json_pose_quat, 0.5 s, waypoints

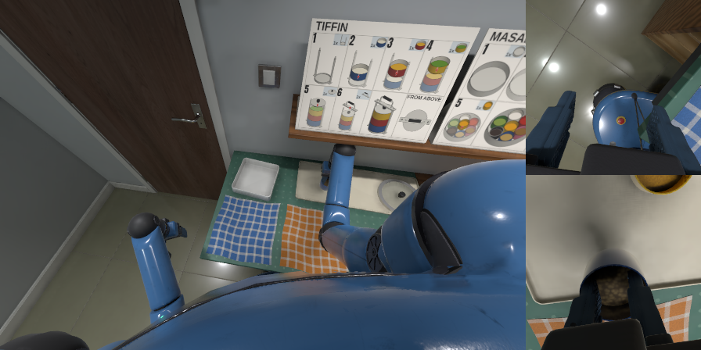R 461 -441 101, 0 -1 -100, -43 -90 0, 28. L 398 255 105, 15 0 -99, 0 -100 0, 70. Base. Camera 99 -20 852, 53 -16 -83, -28 -96 0
{"right": {"position": [0.461, -0.441, 0.101], "rotation": [0.002, 0.976, -0.219, 0.002], "gripper": 0.028}, "left": {"position": [0.398, 0.255, 0.105], "rotation": [0.001, 0.997, -0.001, 0.074], "gripper": 0.070}, "base": [0.000, 0.000, 0.000]}

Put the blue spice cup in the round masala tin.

{"right": {"position": [0.344, -0.472, 0.101], "rotation": [0.003, 0.976, -0.219, -0.001], "gripper": 0.031}}
